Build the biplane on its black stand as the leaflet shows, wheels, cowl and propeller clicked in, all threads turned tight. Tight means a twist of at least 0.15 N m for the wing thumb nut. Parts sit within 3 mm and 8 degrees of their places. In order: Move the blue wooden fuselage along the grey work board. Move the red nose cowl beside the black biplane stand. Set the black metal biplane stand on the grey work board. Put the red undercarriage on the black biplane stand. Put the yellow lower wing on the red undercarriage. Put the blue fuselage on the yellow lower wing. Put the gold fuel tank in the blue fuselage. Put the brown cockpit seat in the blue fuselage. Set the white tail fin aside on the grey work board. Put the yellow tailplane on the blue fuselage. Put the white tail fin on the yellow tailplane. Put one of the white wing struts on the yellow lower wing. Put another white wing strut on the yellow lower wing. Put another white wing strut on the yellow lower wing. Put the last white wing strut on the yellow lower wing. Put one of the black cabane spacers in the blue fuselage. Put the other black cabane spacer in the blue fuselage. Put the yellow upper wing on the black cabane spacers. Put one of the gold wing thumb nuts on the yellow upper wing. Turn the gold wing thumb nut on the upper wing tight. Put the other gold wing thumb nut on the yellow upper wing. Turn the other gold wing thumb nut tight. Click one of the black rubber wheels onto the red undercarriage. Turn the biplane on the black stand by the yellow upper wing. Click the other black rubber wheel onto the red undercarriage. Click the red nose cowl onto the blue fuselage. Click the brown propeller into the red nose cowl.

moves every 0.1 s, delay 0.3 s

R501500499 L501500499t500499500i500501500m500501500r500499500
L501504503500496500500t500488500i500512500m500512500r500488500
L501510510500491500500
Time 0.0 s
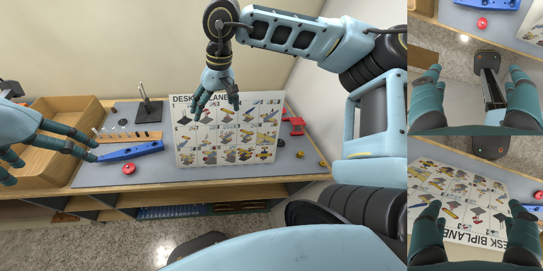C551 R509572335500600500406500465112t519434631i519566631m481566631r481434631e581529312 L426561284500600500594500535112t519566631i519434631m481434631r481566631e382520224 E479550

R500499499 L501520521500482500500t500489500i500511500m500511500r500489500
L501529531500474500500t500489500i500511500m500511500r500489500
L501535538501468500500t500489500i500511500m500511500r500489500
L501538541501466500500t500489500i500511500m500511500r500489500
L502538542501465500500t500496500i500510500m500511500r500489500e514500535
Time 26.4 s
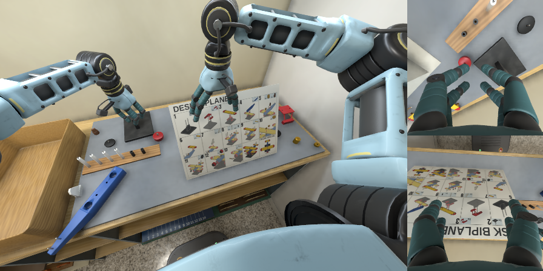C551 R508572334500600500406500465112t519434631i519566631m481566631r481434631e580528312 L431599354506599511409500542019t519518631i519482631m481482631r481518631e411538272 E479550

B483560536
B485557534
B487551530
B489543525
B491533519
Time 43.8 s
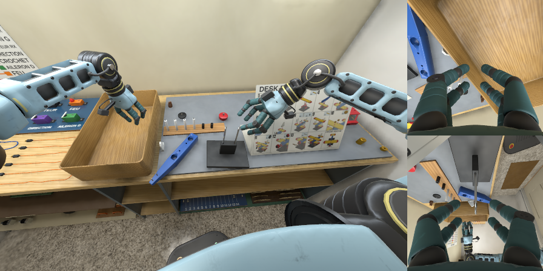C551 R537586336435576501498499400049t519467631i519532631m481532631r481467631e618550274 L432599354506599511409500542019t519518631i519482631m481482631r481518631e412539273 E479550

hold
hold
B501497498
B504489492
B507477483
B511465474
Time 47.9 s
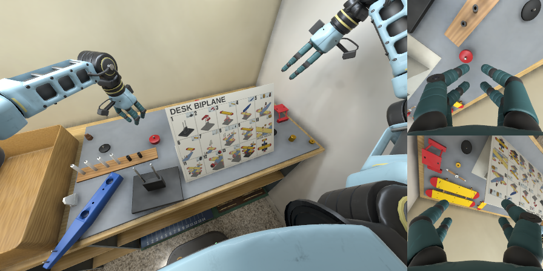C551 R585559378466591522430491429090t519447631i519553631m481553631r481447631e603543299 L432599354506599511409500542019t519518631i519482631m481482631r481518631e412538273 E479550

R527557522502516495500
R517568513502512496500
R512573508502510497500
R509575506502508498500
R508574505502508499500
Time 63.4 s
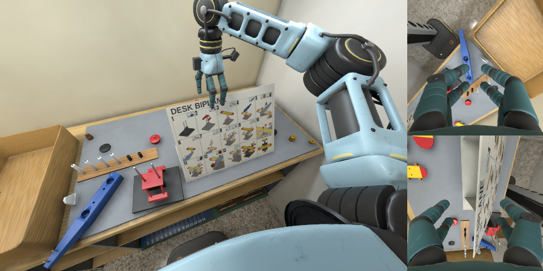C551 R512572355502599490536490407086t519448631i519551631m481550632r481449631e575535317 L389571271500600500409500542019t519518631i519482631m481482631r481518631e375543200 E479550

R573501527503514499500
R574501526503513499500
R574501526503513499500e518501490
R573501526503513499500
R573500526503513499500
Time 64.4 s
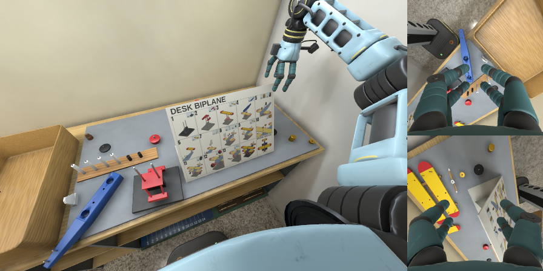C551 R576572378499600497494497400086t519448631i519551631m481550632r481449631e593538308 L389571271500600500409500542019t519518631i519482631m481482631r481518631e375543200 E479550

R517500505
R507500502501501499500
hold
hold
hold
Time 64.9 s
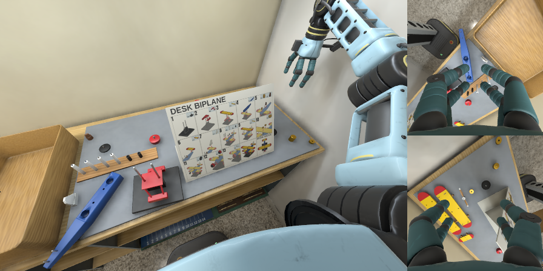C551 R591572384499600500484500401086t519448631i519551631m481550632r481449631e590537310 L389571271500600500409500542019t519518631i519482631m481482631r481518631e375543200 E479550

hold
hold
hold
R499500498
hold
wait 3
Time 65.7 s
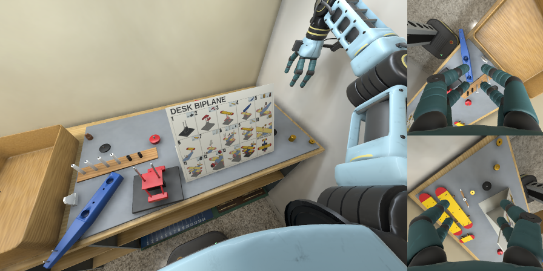C551 R591572384499600500483500401086t519448631i519551631m481550632r481449631e590537310 L389571271500600500409500542019t519518631i519482631m481482631r481518631e375543200 E479550

B498495506
B494485515
B490473527
B487463537
B484455546
B482448552
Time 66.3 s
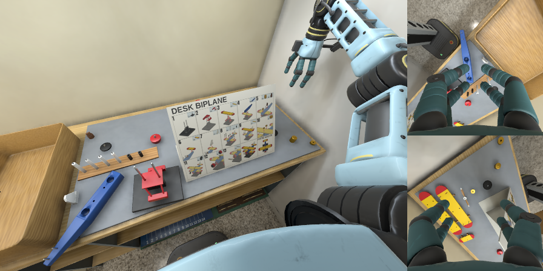C551 R591572384500600500483500401086t519448631i519551631m481550632r481449631e593537311 L389571271501600500409501542019t519518631i519482631m481482631r481518631e379543198 E479550

B481442558
B480439562
B479438563
B480439562
B481441559
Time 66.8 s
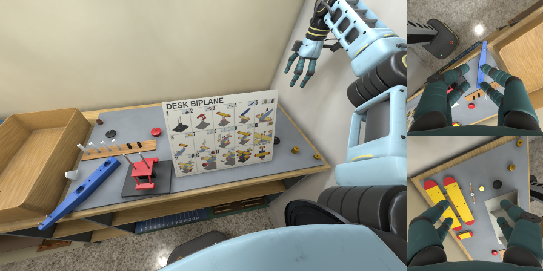C550 R591572384499600500483500401086t519448631i519551631m481550632r481449631e591537310 L389571271500600500409500542019t519518631i519482631m481482631r481518631e375543201 E479550

B482446555
B483453548
B486461539
B490471530
B493481520
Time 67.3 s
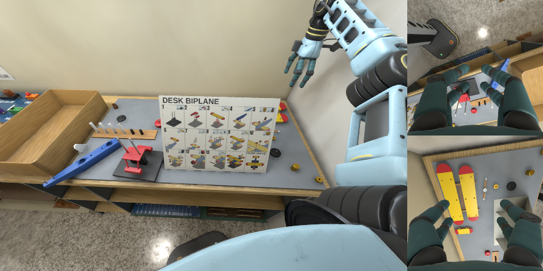C551 R591573384499600500484500401086t519448631i519551631m481550632r481449631e590537312 L388571271500600500409500542019t519518631i519482631m481482631r481518631e377543198 E479550

hold
hold
hold
hold
hold
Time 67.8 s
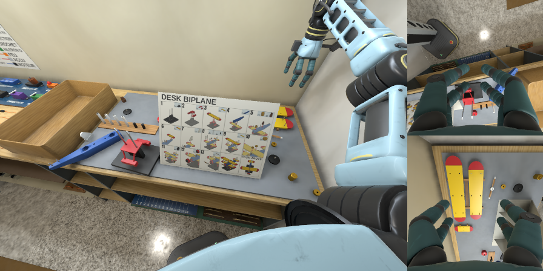C551 R590573384499600500483500401086t519448631i519551631m481550632r481449631e589537310 L388571271500600500409500542019t519518631i519482631m481482631r481518631e374544200 E479550

hold
hold
hold
hold
hold
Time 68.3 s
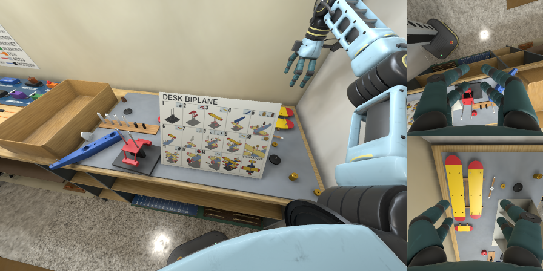C551 R591572384499600500483500401086t519448631i519551631m481550632r481449631e590537310 L389571271500600500409500542019t519518631i519482631m481482631r481518631e375543200 E479550

hold
hold
R500510498i500501500m500502500r500499500
R500523498
R499540499
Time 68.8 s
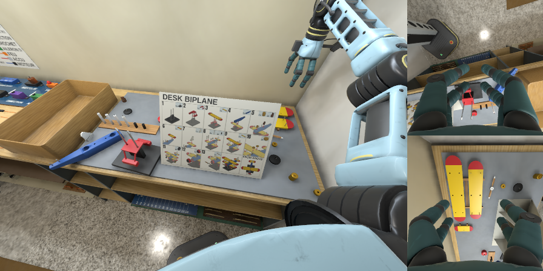C551 R591572384499600500483500401086t519448631i519551631m481550632r481449631e590537310 L389571271500600500409500542019t519518631i519482631m481482631r481518631e375543200 E479550

R499552499
R499559499
R500562498
R500562498
R499561498
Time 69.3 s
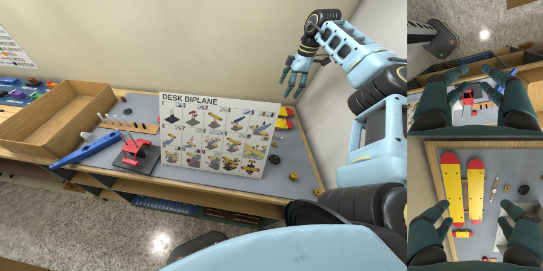C551 R591590384500600500484499401087t519448631i519552631m481552632r481448631e595544308 L389571271500600500409500542019t519518631i519482631m481482631r481518631e375543200 E479550

R499555498
R499548499
R500536499
R500525499
R500513498
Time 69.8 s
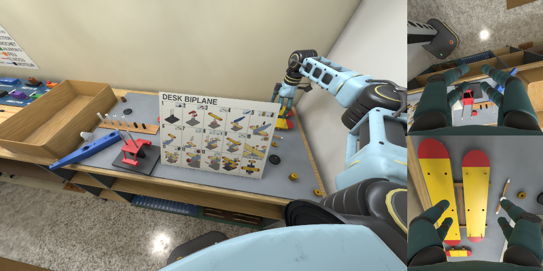C551 R590616384500600499483499401087t519448631i519552631m481552632r481448631e595553308 L389571271500600500409500542019t519518631i519482631m481482631r481518631e375543200 E479550

R500505498
hold
hold
hold
R500506498500500499500
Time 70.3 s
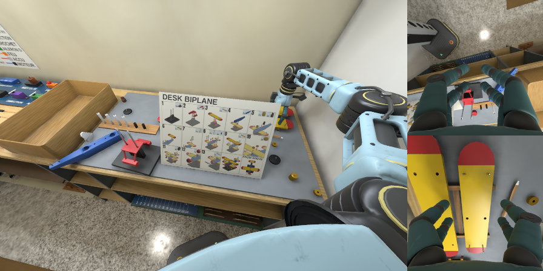C551 R590623384499600500483500401087t519448631i519552631m481552632r481448631e595555308 L389571271500600500409500542019t519518631i519482631m481482631r481518631e375543200 E479550

R501514497
R501522497
R501524498
R500522498501500500500
R500516499
R500509499
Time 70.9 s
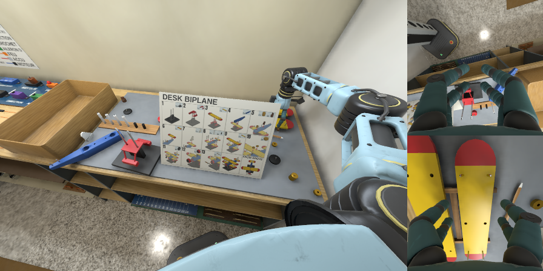C551 R591628383500600500483500401087t519448631i519552631m481552632r481448631e594557308 L389571271500600500409500542019t519518631i519482631m481482631r481518631e375543200 E479550

hold
hold
hold
Rt500507501i500494500m500496500r500505500
Rt500513501i500488500m500490500r500511500
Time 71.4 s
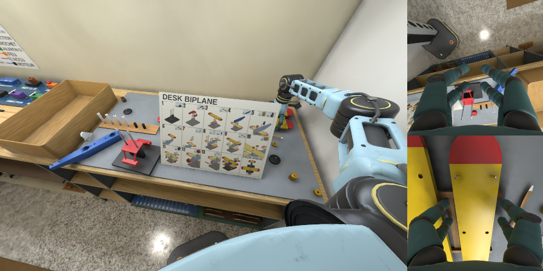C551 R591634383500600500484500401087t519448631i519552631m481552632r481448631e593559309 L389571271500600500409500542019t519518631i519482631m481482631r481518631e375543200 E479550

Rt500513500m500490499r500511500
Rt500504500i500490500m500490500r500511500
Rt500499500i500501500m500496500r500504500
Rt500501500i500499500m500499500r500500499
Rt500517498i500478497m500478497r500522497
Rt500531493i500455488m500456488r500544487
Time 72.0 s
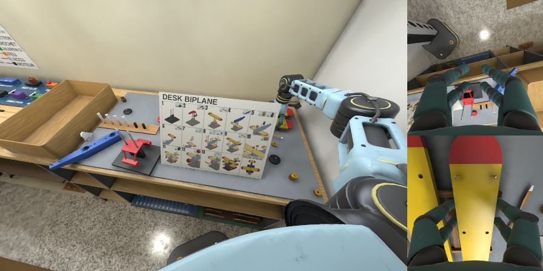C551 R591634383500600500483500401069t519458631i519543631m481542631r481459631e593559309 L389571271500600500409500542019t519518631i519482631m481482631r481518631e375543200 E479550

Rt500539487i500443476m500443476r500556476
Rt500534490i500448480m500448480r500550480
Rt499529493i500454485m500454485r500544485
Rt499525495i500459489m500460489r500538489
Rt500522496i500463491m500464491r500534491
Rt500520497i500466493m500466493r500531493
Rt500519497i500468494m500468494r500530494
Rm500469494r500529494
Rt500519497i500469494
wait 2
R500488499
R500478499
R500474498
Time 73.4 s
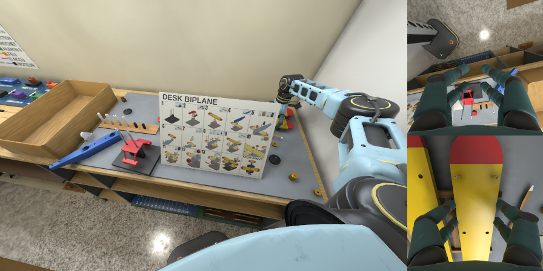C551 R591634383500600500483500401064t519462631i519541631m481541631r481461631e593559309 L389571271500600500409500542019t519518631i519482631m481482631r481518631e375543200 E479550

R500477498
R500486498
R500493499
hold
hold
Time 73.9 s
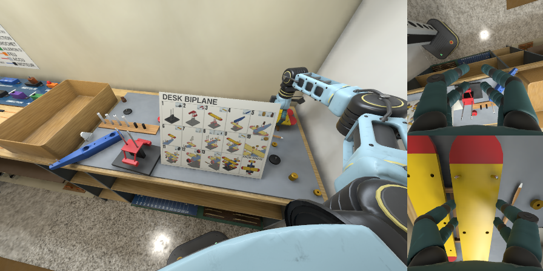C551 R591626383500600501483501401064t519462631i519541631m481541631r481461631e595556308 L389571271500600500409500542019t519518631i519482631m481482631r481518631e375543200 E479550

hold
R500498499
R500495499e498493502 L500496498e500496501
R500488499e498487502 L500489499e500489501
R500480499e498480501 L500481499e500481502
R500473498e499476501 L500474499e500475502
R500468498e499473501 L500469498e500472502
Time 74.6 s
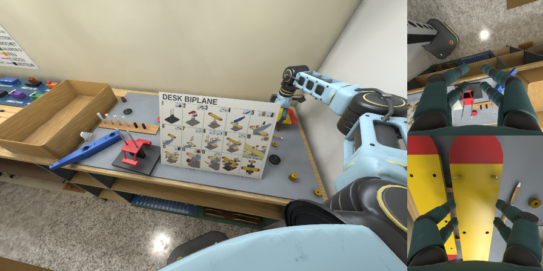C551 R591625383501600500483500401064t519462631i519541631m481541631r481461631e595554308 L389571271500600500409500542019t519518631i519482631m481482631r481518631e375543200 E479550

R500468498e499472501 L500469498e500471502
R499469499e498472501 L500470499e500471502
R499472499e498473502 L500473499e500472501
R499473499e498474501 L500473499e500473501
R500474498e498475501 L500475499e500474501
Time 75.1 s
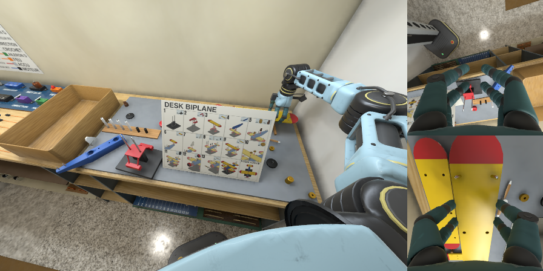C551 R591624383500600500483500401064t519462631i519541631m481541631r481461631e596553308 L389569271500600500409500542019t519518631i519482631m481482631r481518631e375542201 E479550

R500473498e498474501 L500474498e500473501
R500473498e498473501 L500474498e500472500
R500473499e498473502 L500474498e500472500
R500478499e497475502 L500478499e500474500
R500485499e497483502 L500486499e500481500
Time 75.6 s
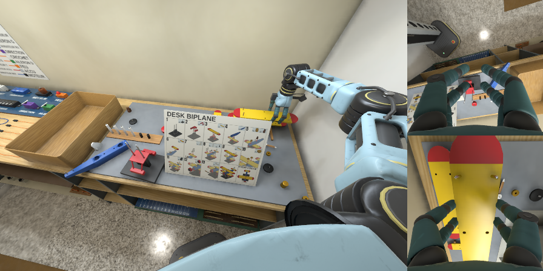C551 R591624383500600500483500401064t519462631i519541631m481541631r481461631e596553307 L389569271500600500409500542019t519518631i519482631m481482631r481518631e375542201 E479550

hold
hold
hold
hold
B503506500
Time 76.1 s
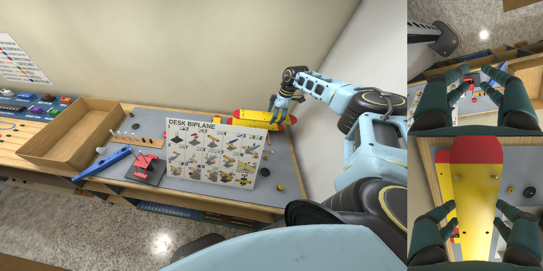C551 R591626383500600500483500401064t519462631i519541631m481541631r481461631e595556308 L389571271500600500409500542019t519518631i519482631m481482631r481518631e375544200 E479550

R500498498 B509516500
B517529500
L492502499 B523539501
B527547501
B529551501
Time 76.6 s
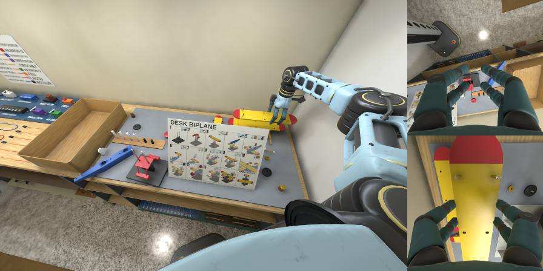C550 R589626384500600501483500401064t519462631i519541631m481541631r481461631e592556309 L388570271499600500409499542019t519518631i519482631m481482631r481518631e372544201 E479550

B529552500
B528550500
B525544500
B520535501
B513524501
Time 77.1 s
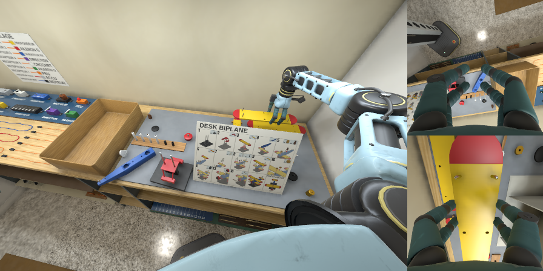C551 R591625383501600500483500401064t519462631i519541631m481541631r481461631e597555307 L389571271500600500409500542019t519518631i519482631m481482631r481518631e376544200 E479550

B506512500
hold
hold
hold
hold
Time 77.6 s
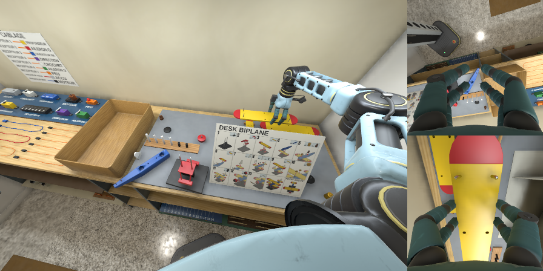C551 R592625383501600500483501401064t519462631i519541631m481541631r481461631e598555307 L390571270500600500409500542019t519518631i519482631m481482631r481518631e377544200 E479550

hold
hold
hold
hold
hold
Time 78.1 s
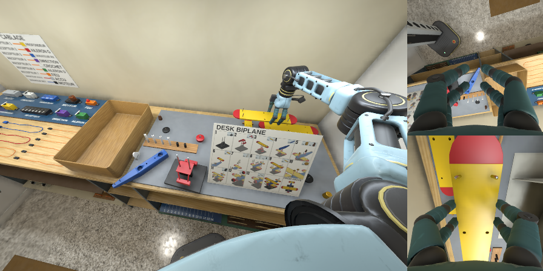C551 R591626383501600500484500401064t519462631i519541631m481541631r481461631e596555308 L389571271500600500409500542019t519518631i519482631m481482631r481518631e376543200 E479550

hold
hold
hold
R497486498500498500500
R494470496500495500500
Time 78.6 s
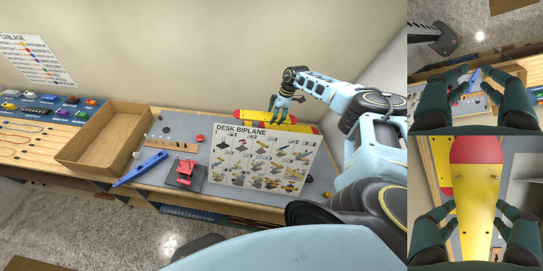C551 R590626383500600500483500401064t519462631i519541631m481541631r481461631e595555308 L389571271500600500409500542019t519518631i519482631m481482631r481518631e375544200 E479550

R490449495500491500500
R486435493500488500500
R480428491500486500500
R471431488500484500500
R456447483499482500500
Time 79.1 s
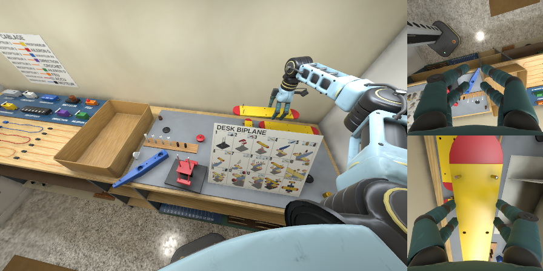C551 R588611382501600501492501400064t519462631i519541631m481541631r481461631e598551306 L389571271500600500409500542019t519518631i519482631m481482631r481518631e375544200 E479550

R442466478499480500500
R432483474499479500500
R427493472499480501500e490495508
R425498472499480501500e486494510
R425499472499480501500
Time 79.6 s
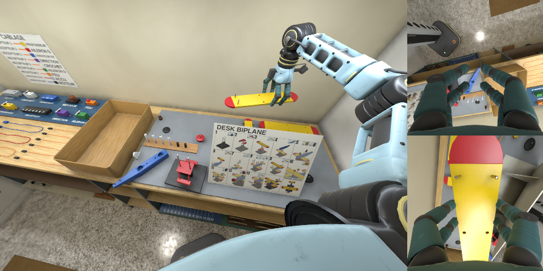C551 R568590375501600501520501402064t519462631i519541631m481541631r481461631e598546305 L389571271500600500409500542019t519518631i519482631m481482631r481518631e375543200 E479550

R425500471499480501500
R425500471499480501500
R425500471499479501500
R425500471500479501500
R425500471500480501500
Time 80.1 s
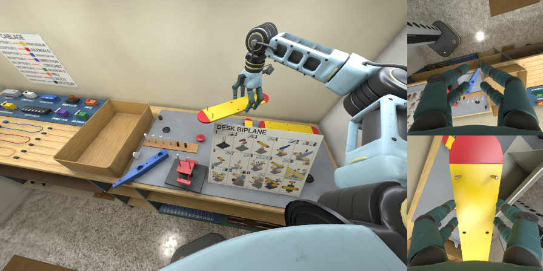C551 R535589364501600501548500412064t519462631i519541631m481541631r481461631e590543311 L389571271500600500409500542019t519518631i519482631m481482631r481518631e375543200 E479550

R425500471500480501500
R425500472499480501500
R425501472499479501500e441496513
R426505472499479501500e439498509
R429513472500478501500e441500504
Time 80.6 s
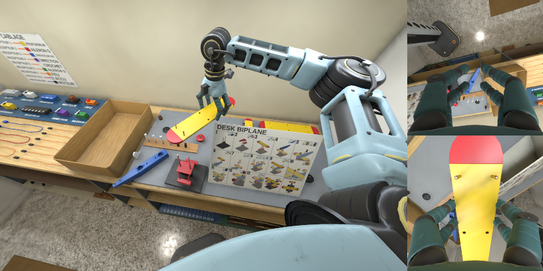C551 R502589353501600501572500431064t519462631i519541631m481541631r481461631e571542319 L389571271500600500409500542019t519518631i519482631m481482631r481518631e375543200 E479550

R440530476500478501500e447513502
R452547480500478501500e456522500
R467556486500480502500e470526499
R479555491500484502500
R490545495500490502500
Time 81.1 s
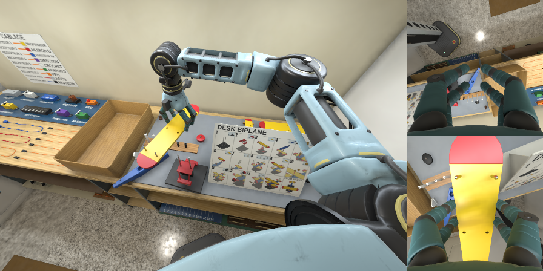C551 R474599343501600500591499458064t519462631i519541631m481541631r481461631e548545322 L389572271500600500409500542019t519518631i519482631m481482631r481518631e376544200 E479550

R496532497500495501500
R500518498
R501508498
hold
hold
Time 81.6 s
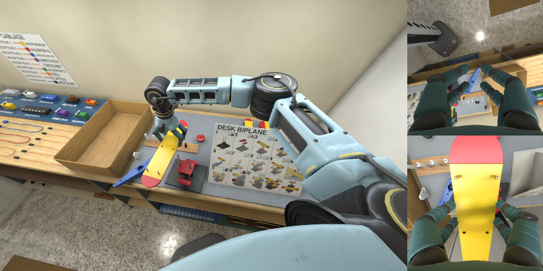C551 R468617340500600500596500472064t519462631i519541631m481541631r481461631e542553321 L389571270500600500409500542019t519518631i519482631m481482631r481518631e376544200 E479550

hold
hold
hold
R502499499
R503499499
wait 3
R511501496
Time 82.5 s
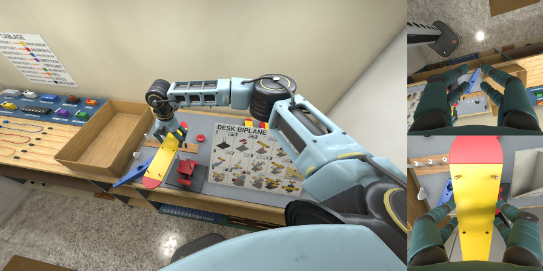C551 R468618340500600500596500472064t519462631i519541631m481541631r481461631e542553321 L389571271500600500409500542019t519518631i519482631m481482631r481518631e376544200 E479550

R522503493
R533506490499499501500
R537507488
R531509490
R521509493499499500500
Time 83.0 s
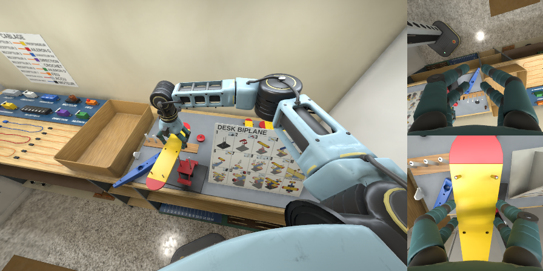C551 R474619338500600500596501473064t519462631i519541631m481541631r481461631e549553322 L389571271500600500409500542019t519518631i519482631m481482631r481518631e376544200 E479550

R511507496
hold
hold
hold
hold
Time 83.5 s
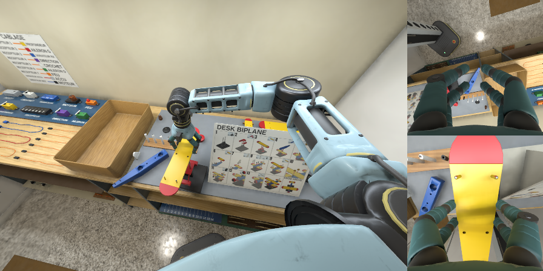C551 R482622336499600499597501474064t519462631i519541631m481541631r481461631e557554322 L389571271500600500409500542019t519518631i519482631m481482631r481518631e375544200 E479550

hold
R502501499
R502502499499501500500
R502504499
R502505499
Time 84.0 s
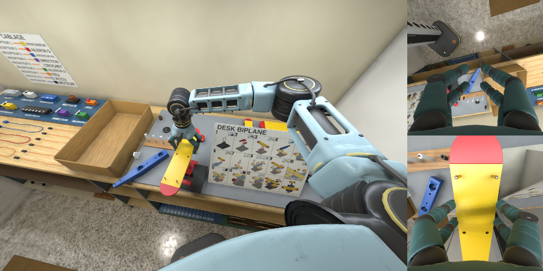C551 R482622336499600499597501474064t519462631i519541631m481541631r481461631e557554322 L389571271500600500409500542019t519518631i519482631m481482631r481518631e376544200 E479550

R501507499
R501507499501500500500
R501498499501500500500
hold
hold
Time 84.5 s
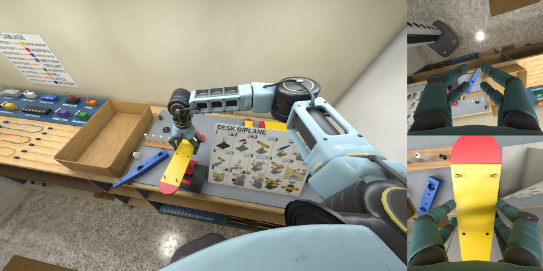C551 R482624336499600497596500473064t519462631i519541631m481541631r481461631e557555322 L389571271500600500409500542019t519518631i519482631m481482631r481518631e376544200 E479550

hold
R502499499
hold
R502499499
R502498499
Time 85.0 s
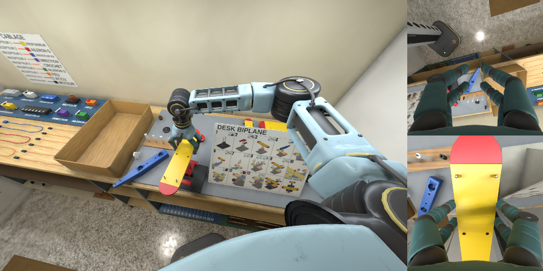C551 R482623335499600498596500473064t519462631i519541631m481541631r481461631e557555322 L389571271500600500409500542019t519518631i519482631m481482631r481518631e376544200 E479550

R501497499501499500500
hold
hold
R502499499
hold
hold
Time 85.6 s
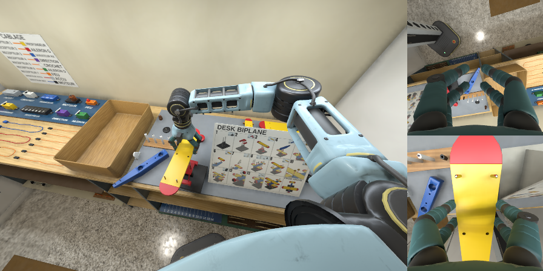C551 R482622335499600499597500474064t519462631i519541631m481541631r481461631e557554322 L389571271500600500409500542019t519518631i519482631m481482631r481518631e376544200 E479550

R502500500
R502500502502501499500
R503502503503501499500
R502504502
R502505500
R502506500
R502506500
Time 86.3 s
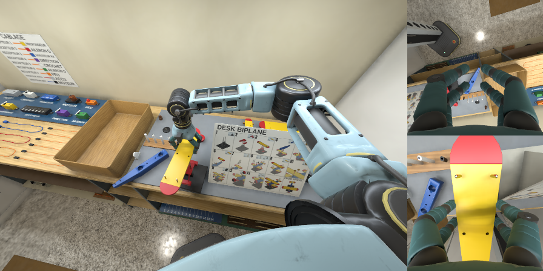C551 R482622336500600501596500473064t519462631i519541631m481541631r481461631e557554322 L389571271500600500409500542019t519518631i519482631m481482631r481518631e376544200 E479550

hold
hold
hold
R502506501
R502514501
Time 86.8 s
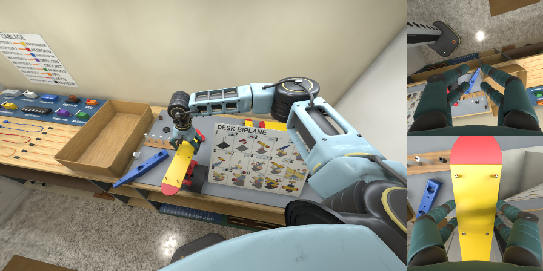C550 R483625336501600502596500473064t519462631i519541631m481541631r481461631e557555323 L389571271500600500409500542019t519518631i519482631m481482631r481518631e376543201 E479550

R502524501
R502531501501500500500
R501535501
R502537502
R502534502
